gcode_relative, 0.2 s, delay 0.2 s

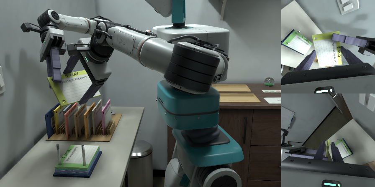R 497 100 283, -9 71 -70, 44 -60 -67, 26. L 437 91 263, 44 -60 -67, 39 -54 74, 104. Base. Camera 360 1019 505, -14 -95 -29, -99 15 -3

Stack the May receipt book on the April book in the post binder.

T1 G91 G1 X1.5 Y-38.3 Z2.4 A-3.6 B-1.9 C3.6 S26.4
T2 G91 G1 X1.7 Y5.4 Z-19.0 A4.0 B5.1 C4.9 S100.3
